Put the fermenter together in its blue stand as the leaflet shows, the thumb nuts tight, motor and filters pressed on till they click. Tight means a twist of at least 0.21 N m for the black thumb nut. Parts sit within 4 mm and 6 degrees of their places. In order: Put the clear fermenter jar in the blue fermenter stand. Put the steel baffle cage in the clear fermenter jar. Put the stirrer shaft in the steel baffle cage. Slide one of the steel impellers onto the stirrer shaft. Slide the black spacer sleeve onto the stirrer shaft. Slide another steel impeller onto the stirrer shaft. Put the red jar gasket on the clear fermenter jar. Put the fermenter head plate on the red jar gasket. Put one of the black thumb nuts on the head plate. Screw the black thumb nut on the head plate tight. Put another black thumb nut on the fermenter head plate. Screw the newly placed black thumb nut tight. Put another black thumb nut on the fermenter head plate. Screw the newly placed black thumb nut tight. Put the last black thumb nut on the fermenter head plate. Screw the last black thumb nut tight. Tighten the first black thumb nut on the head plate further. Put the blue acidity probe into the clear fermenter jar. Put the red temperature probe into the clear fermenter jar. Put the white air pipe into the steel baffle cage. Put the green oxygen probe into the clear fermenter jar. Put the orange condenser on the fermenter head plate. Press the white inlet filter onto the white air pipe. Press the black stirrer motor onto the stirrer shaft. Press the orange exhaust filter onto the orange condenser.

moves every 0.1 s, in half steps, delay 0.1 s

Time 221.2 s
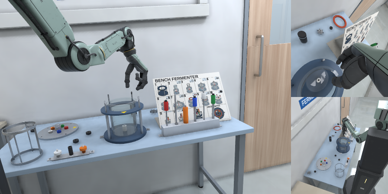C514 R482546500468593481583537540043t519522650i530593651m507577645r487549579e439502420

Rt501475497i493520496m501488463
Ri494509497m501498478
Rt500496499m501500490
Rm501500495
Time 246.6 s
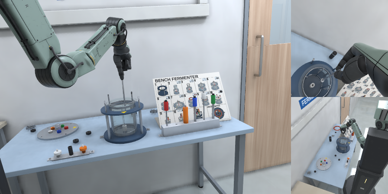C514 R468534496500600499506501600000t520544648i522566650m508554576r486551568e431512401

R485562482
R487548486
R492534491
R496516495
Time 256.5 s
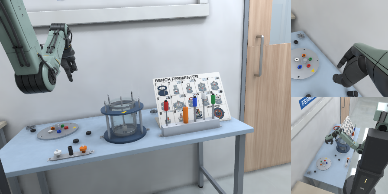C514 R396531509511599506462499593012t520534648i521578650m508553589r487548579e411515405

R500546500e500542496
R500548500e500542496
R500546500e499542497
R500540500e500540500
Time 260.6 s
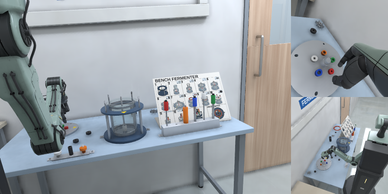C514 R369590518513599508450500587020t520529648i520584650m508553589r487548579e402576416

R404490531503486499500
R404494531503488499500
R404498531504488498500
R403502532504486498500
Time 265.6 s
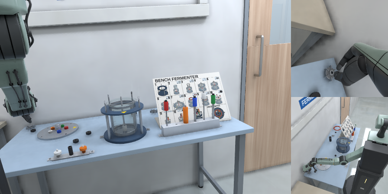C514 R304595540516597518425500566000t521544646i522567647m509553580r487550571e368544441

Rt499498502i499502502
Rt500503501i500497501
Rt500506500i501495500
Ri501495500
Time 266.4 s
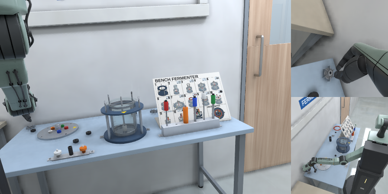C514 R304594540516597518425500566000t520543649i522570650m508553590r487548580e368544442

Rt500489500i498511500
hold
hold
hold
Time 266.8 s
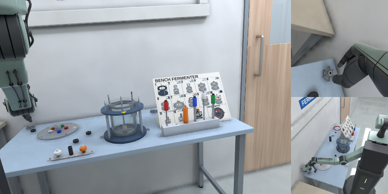C514 R304593540516597519424500565018t520530649i520582650m508553590r487548580e368544442

hold
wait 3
R503514499
R503530499
R500540500
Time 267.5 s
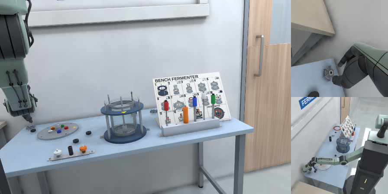C514 R304596540516597518424500565020t519529649i520584650m508553590r487548580e368544441

R500540500
R500534500
R500524500
R500512500
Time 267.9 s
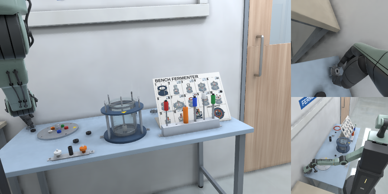C514 R304604540516597518424500565020t519529649i520584650m508553590r487548580e368544441

hold
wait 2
Rt500502500i501495500
Ri501493500
Ri500497500
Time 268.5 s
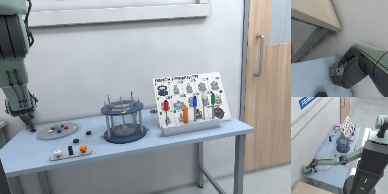C514 R304604540516597518424500565020t519529649i520583651m508553590r487548580e368544441

Rt501510498i501492498m500500498r500500498
Rt501512497i501491497m500500496r500500496
Rt501508498i501494498
Rt501508499i501494499m500499497r500501497
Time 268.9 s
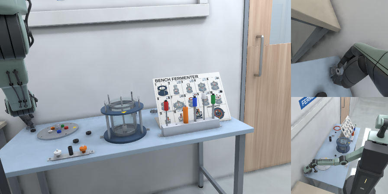C514 R304604540516597519424500565013t519533648i521578650m508553587r487548577e368544441

hold
Rm500500498
hold
Rt500505499i500496499
hold
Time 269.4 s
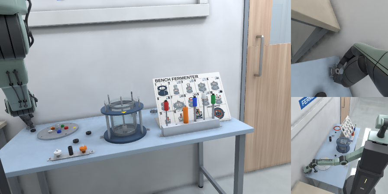C514 R304604540516597519424500565010t520535648i521576649m508553584r487549575e368544441

hold
hold
R501506498
R501504498
R500502500t501505499i501496499
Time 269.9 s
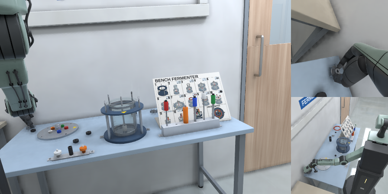C514 R304604540516597519424500565008t519536648i521574649m508553584r487549575e368544441

R500500500
R500496500t501507499i501494499m500500499r500500498
R500490500i501493498m500500498
R500478500t501508498i501492498m500500496r500500497
R501466498t500506498i500494498r500501497
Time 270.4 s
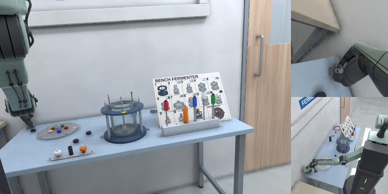C514 R304603540516597518424500565006t520538648i521574649m508553583r487549574e368544441

R501458498m500500496r500501497
R500462500t501508498i501492498m500500497r500501497
R499472502t501510497i502490497m500501497r500501497
R500488500t501512497i502488496
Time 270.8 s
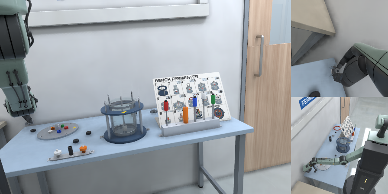C514 R304595540516597519424500565006t520538648i521574649m508553578r487550570e368544441

Rt501514496i502486495
Rt501515496i502485495
Rt502516495i503484495
R500494500t502517495i503483494
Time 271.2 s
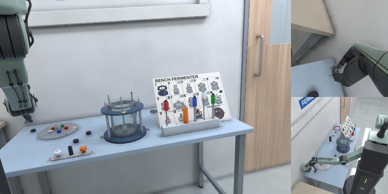C514 R304593540516597518424500565007t519538648i521574649m508554577r486551568e368544442

R500484500m500500499e500486500
R500470500e500470500
R500456500e500460500
R501450498e500460500
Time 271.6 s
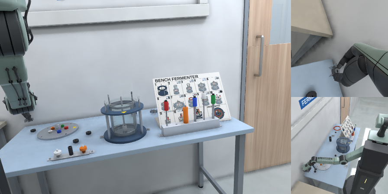C514 R304590540516597519424500565006t519538648i522574650m508554576r486551568e368541442

R500452500e500460500
R500460500e500462500
R500466500e500462500
R500462500e500462500
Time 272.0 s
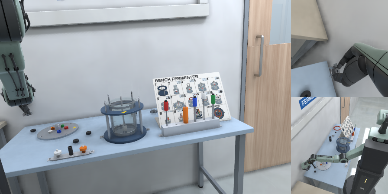C514 R304580540516597519424500565006t519538648i522574650m508554576r486551568e368532442

R501460498e500462500
R499460497e500460500
R498460499e500458500
R500464500e500460500
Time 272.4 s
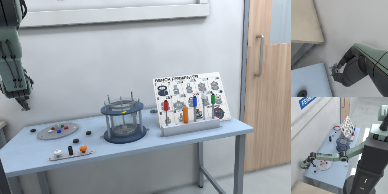C514 R304571540516597518424500565006t519538648i522574650m508554576r486551568e368523442

R500474500e503464499
Re503480499
hold
hold
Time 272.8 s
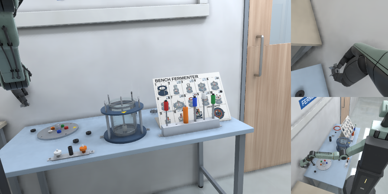C514 R304566540516597519424500565006t519538648i522574650m508554576r486551568e368516442

hold
hold
R522494494500504500500
R545492486500510500500
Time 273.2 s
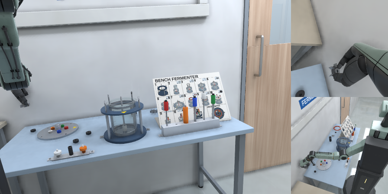C514 R304566540516597518424500565006t519538648i522574650m508554576r486551568e368516442

R567494479500518500500
R586490475500522500500
R595490474500524500500
R596488472498526499500
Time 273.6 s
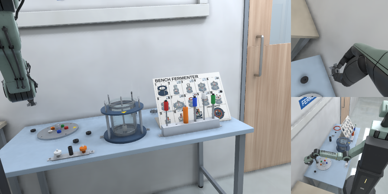C514 R320564535517597517434499575006t519538648i522574650m508554576r486551568e375527435

R599490471498526499500
R599490471498526499500
R599490471497526498500
R599488471498526496500
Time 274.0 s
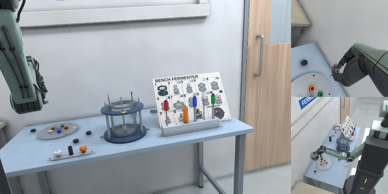C514 R342561529519597513450499586006t519538648i522574650m508554576r486551568e385538428

R599488471499526497500
R599488471498528499500
R599488471498528499500
R600490474499526497500
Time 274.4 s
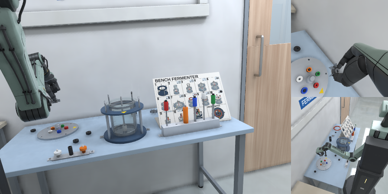C514 R364559522522597508468499595006t519538648i522574650m508554576r486551568e393544421

R600490474498526496500
R599488471497526498500
R599488471498526499500
R601488472498526499500
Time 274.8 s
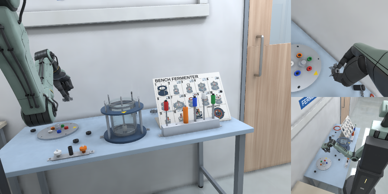C514 R386556516523597503487500599006t519538648i522574650m508554576r486551568e400548417

R599490471498526499500
R599488471499526497500
R601490472499526497500
R601488472498526499500
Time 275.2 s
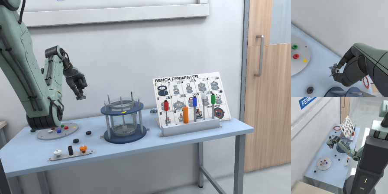C514 R408554510523597499506499600006t519538648i522574650m508554576r486551568e407550413

R599488471498526499500
R599488471499526497500
R601488472499528497500
R599488471498528499500
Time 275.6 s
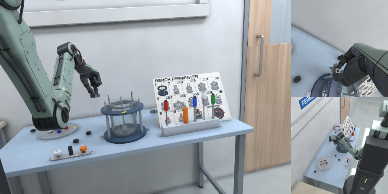C514 R430552503523597494526500597006t519538648i522574650m508554576r486551568e413551411

R599488471498526499500
R599488471499524497500
R594490473499524497500
R585490477498522499500
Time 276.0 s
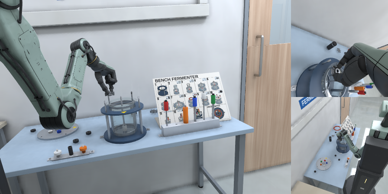C514 R452549497521597490544500590006t519538648i522574650m508554576r486551568e420551412

R565492482498518499500
R546494487501512498500
R522496494501506498500
R506498497
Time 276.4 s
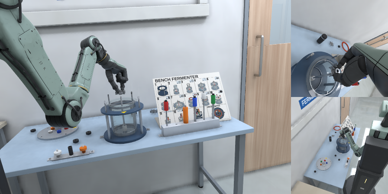C514 R465548494519597487555500584006t519538648i522574650m508554576r486551568e425550413

hold
hold
R497504498
R494510494503500499500
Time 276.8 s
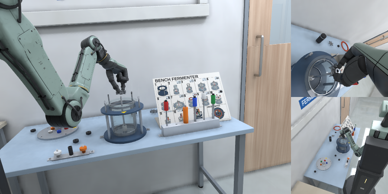C514 R465548493520597487555500584006t519538648i522574650m508554576r486551568e425550413

R496514495504500500500
R499516497
R501518498
R500518500
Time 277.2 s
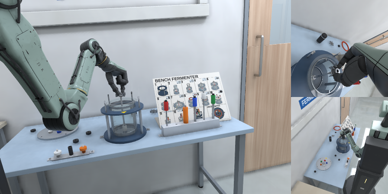C514 R465551493520597489555499584006t519538648i522574650m508554576r486551568e424551409

hold
R498502499
hold
R500500500
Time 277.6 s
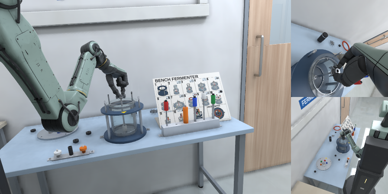C514 R464553493520597489555499584006t519538648i522574650m508554576r486551568e423552408

R500502500
R500516500501500503500
R500530500502500504500
R503528499505500507500
R504518498506500513500
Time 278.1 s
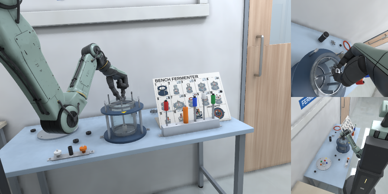C514 R464557493518598489555499584006t519538648i522574650m508554576r486551568e423553406

R505512496510500515500
R504512498510500515500
R504512498510500515500t501509497i501493498r500501499
R504516498510500515500
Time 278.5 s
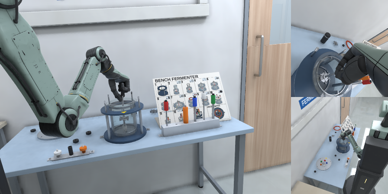C514 R465560493508600496555499584000t521549645i523562645m508554576r486551568e424554402

R505524496510500515500i501493498
R506532497508500514500t499489504i498510504m500499514r500496513
R504546498i498507504
R501560498i499506504r500498510
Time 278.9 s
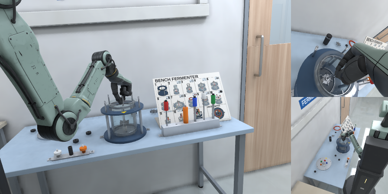C514 R465565493496600503555500584000t521548646i523562647m508553577r487550570e425555397

R499560502t500506499i500497499m500500503
R500546500t501518495i502487495m500500497r500501497
R499530497t502524492i503482492r500500496
R500514500t502519494m500500496
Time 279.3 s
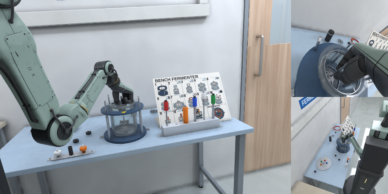C514 R465576492496600503555500584000t520544648i522566649m508552588r487548578e423556392

Rm500500496r500500497
Rr500500497
Rt501514495i502489496
Rt500504499i500496499m500500501r500500501
